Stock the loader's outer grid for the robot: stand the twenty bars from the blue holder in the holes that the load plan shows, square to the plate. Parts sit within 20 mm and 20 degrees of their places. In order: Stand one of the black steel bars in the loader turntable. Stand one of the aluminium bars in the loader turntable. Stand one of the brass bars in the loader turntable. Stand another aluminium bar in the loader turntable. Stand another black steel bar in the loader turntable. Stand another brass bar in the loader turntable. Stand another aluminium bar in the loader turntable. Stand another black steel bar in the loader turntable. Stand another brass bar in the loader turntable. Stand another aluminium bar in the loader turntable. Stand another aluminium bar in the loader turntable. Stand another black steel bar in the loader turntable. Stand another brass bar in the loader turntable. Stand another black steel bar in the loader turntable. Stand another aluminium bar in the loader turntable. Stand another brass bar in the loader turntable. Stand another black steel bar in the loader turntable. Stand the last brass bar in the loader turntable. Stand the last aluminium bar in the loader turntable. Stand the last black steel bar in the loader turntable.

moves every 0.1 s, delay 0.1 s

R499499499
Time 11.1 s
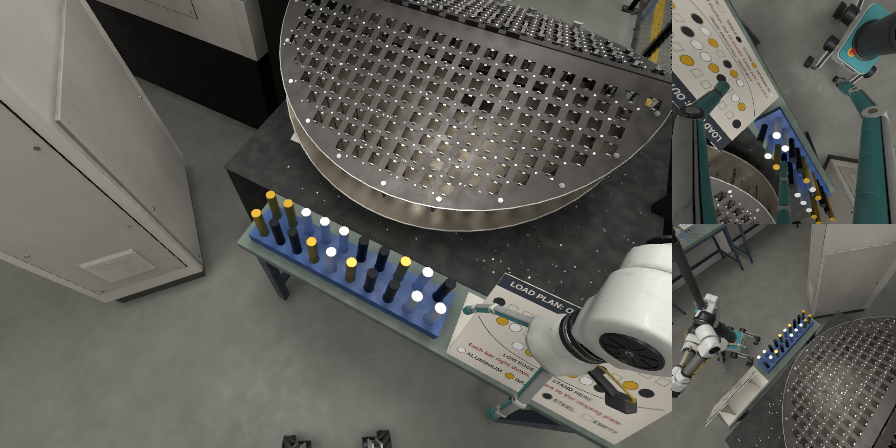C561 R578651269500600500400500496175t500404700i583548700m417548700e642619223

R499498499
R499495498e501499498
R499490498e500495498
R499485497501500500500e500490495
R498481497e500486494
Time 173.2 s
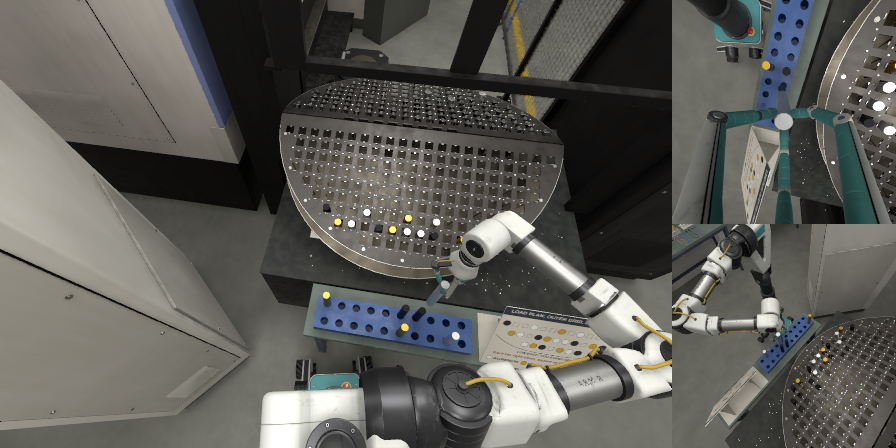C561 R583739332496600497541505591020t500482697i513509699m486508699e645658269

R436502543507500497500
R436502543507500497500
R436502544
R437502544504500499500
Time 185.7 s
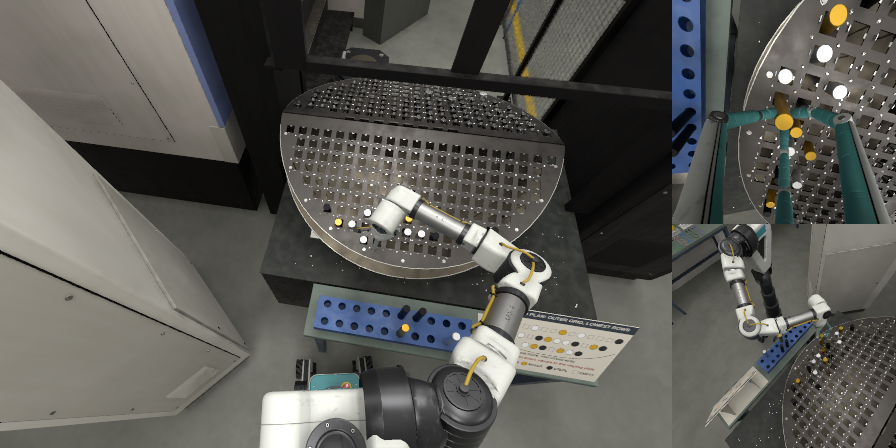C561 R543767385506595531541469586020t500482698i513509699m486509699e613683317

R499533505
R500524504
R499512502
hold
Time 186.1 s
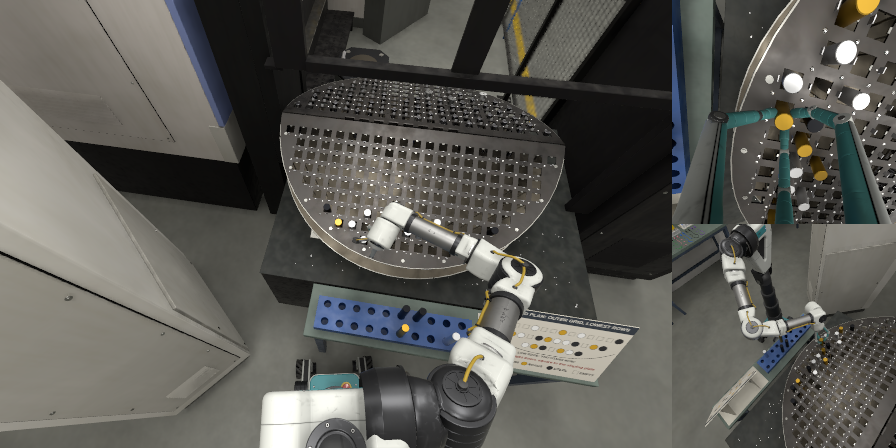C561 R543780387507593537540464584020t500482698i513509699m486509699e611689315

hold
hold
hold
Rt500539483
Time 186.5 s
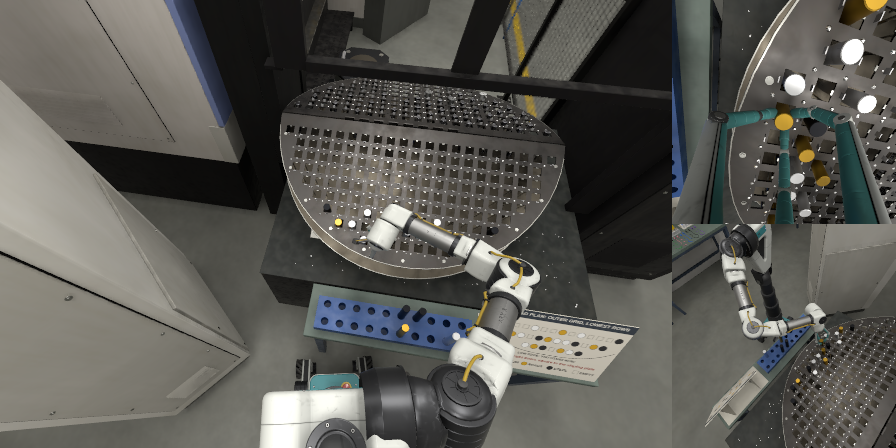C561 R543782387507593537540463584020t500482698i513509699m486509699e610690315

hold
R499495498
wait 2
R499498499500500500500t500521493i472482486m528483486
Rt500501500i500500501m500500501
Rt500499500i501500500m499500500
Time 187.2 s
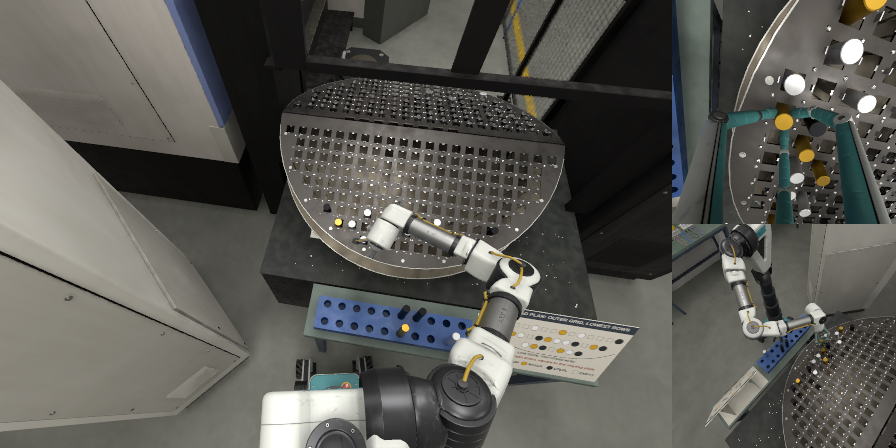C561 R543782387507593537540464584021t500482698i514509699m486509699e610690315

R499495498t500499500i501501500m499501500
R499483494t500499499i501501499m499500499
R499470486t500498499i502501499m499501499e512491494
R505466472497500500500t500492500i508504500m492504500
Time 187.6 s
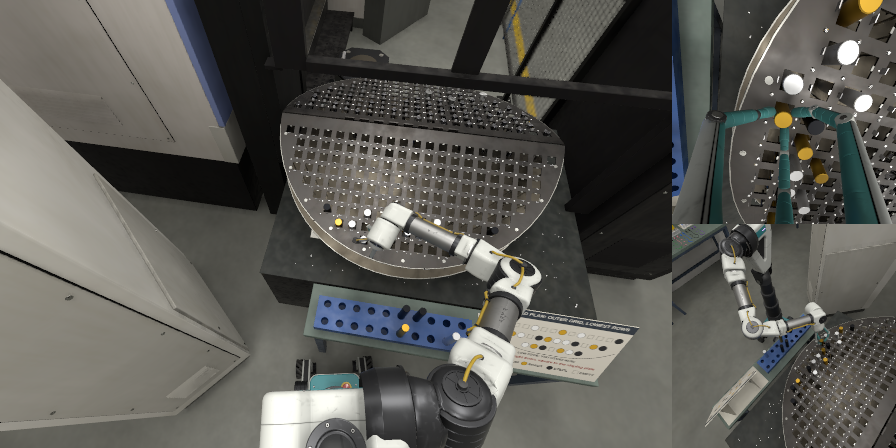C561 R543780387507593537540464584027t500479698i516511699m484510699e611689315

R512473458494500501500t500491501
R519488448491500502500t500495501
R524501444489500502500t500500501
R526511442488500502500i501500500
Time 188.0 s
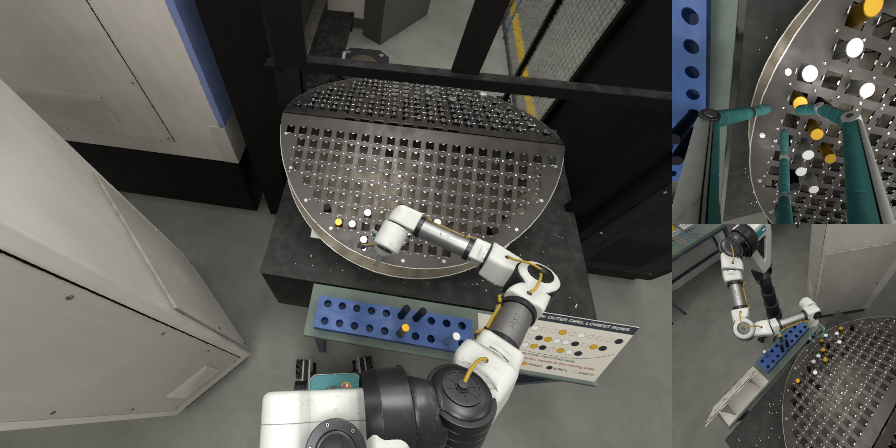C561 R547773375506595532541469586043t500471699i523514699m476514699e618685311

R527516442487500502500
R527518442487500502500
R528519442487500502500
R527521443487499502500
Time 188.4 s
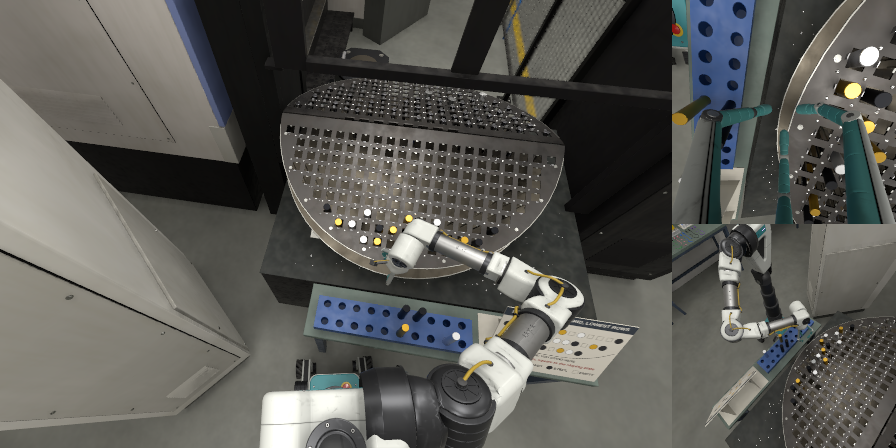C561 R556778356503598519541482589043t500472699i524514699m476514699e627683301

R527523444488500502500
R525525447488500502500
R522526451490500502500
R518525460
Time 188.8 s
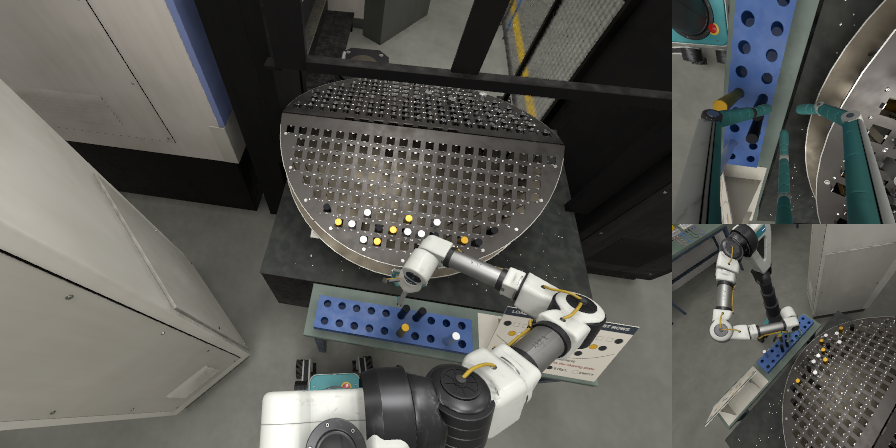C561 R564786338501600506541494591043t500472699i524514699m476514699e633682292

R512521470496500501500
R507513482
hold
hold
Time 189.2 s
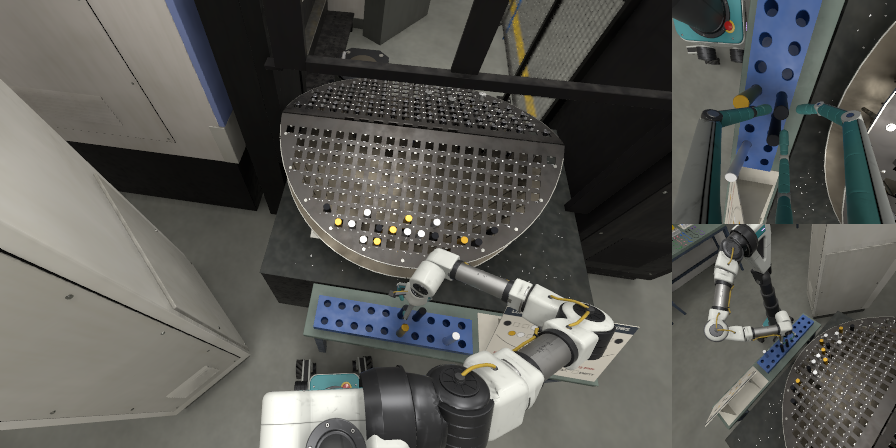C561 R568792329500600501541499591043t500472699i524514699m476514699e636681286

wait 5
R499499499
hold
hold
R499509500t500505500i496497500m504498500
R499518500499500500500
R499523500t500505500m504498500
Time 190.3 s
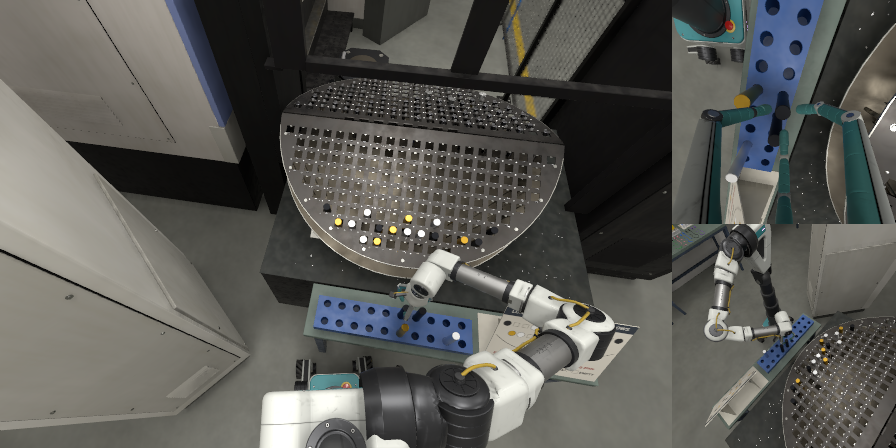C561 R568793328500600501541499591041t500473699i523514699m477514699e636682286

R499522499t500505500i496498500m504497500
R499515499t500505500i496498500
Rt500499500i496498500m504498500
Rt500498500i496498500m504498500
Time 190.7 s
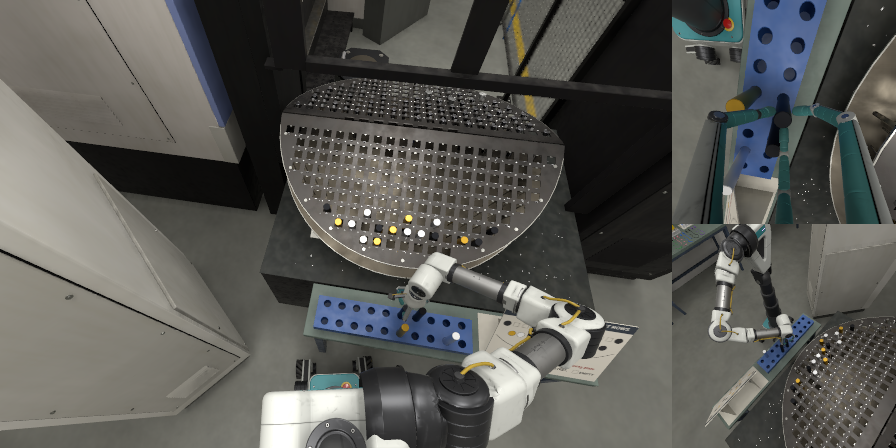C561 R568800328500600500541500591028t500480700i518510699m482510699e634685287

Ri496498500m504498500
Ri496498500m504498500
Rt500509498i491495497m509495497
Rt500526491i471483486m529483486
Rt500540482i453473471m546473471
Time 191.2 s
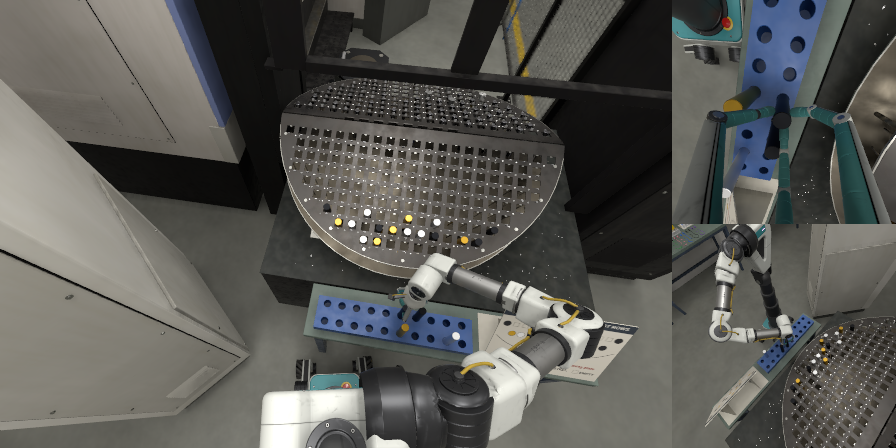C561 R568801328500600500541500591023t500479699i514508700m486509699e634685287

R499496499t500543479i449470466m550470466
R499480499i450469466m549469467
R499462499t500540481i451467466
R498442500
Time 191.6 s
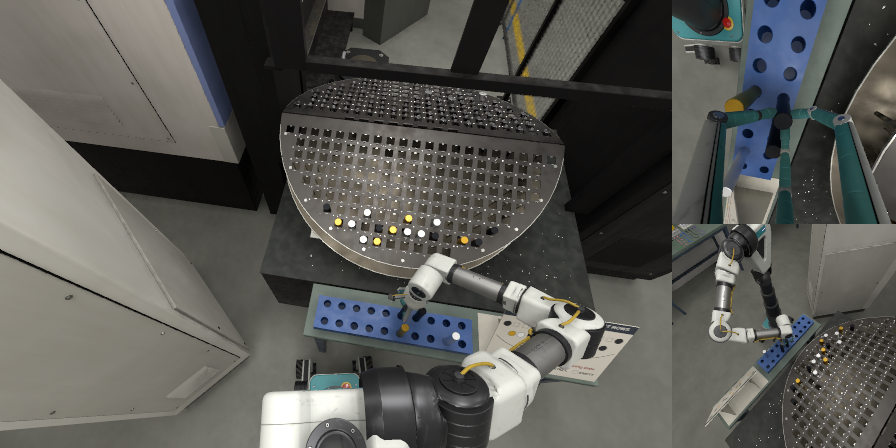C561 R568799328500600500541500591020t500482698i512510699m488509698e634685286

R498428500
R496423504
R494423511501500499500
R491429523502500499500
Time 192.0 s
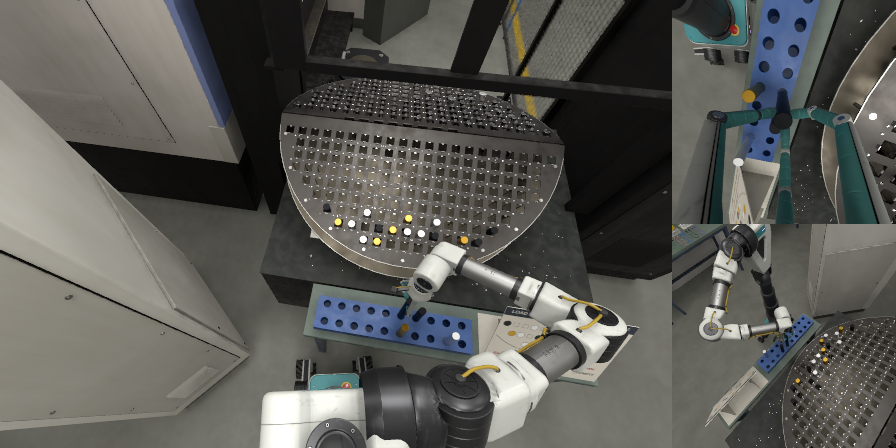C561 R568779329500600500541500591020t500481698i513509699m488509698e638677284

R487436534502500499500e496485518
R483445545502500499500
R480452553503500499500
R478458558
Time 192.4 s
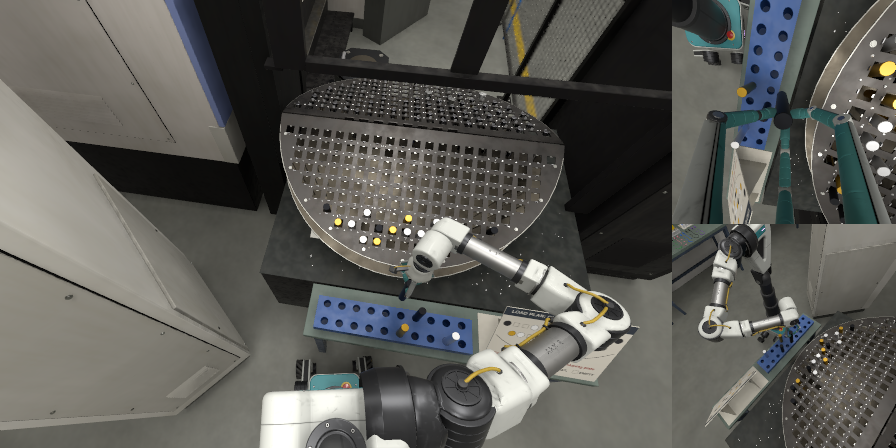C561 R564760340501600503541497591020t500481698i513509699m488509698e637672289

R477462560503500499500
R478467563503500499500
R481472564504500499500
R487482565
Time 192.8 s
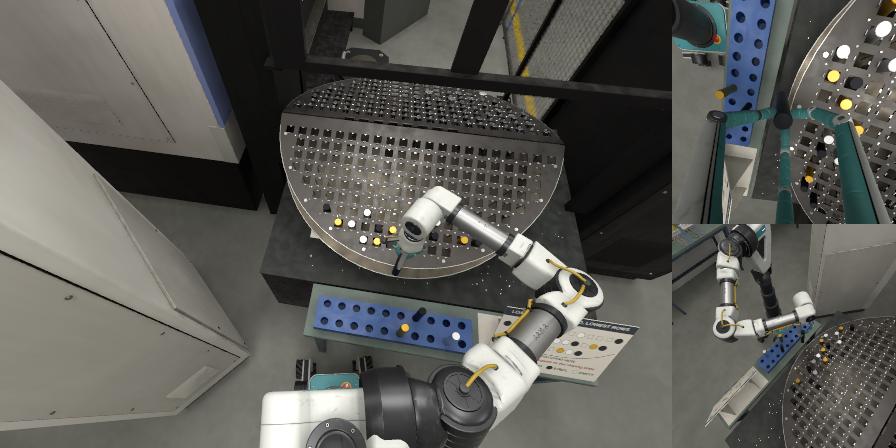C561 R557749360501600505541495591020t500481698i513509699m488509698e629673302

R493491563504500500500
R499499552t500540482i451466465m548468467
R501503540
R502502523
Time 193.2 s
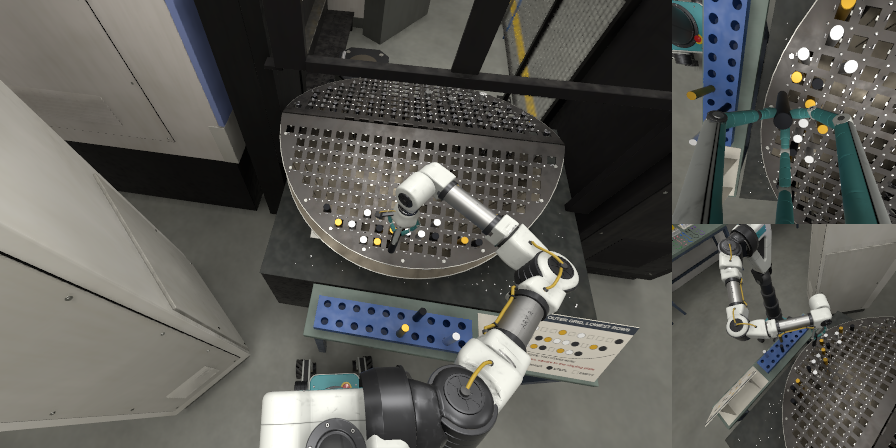C561 R556747379501600508541492591020t500481698i513509699m488509698e621674312

hold
hold
hold
hold
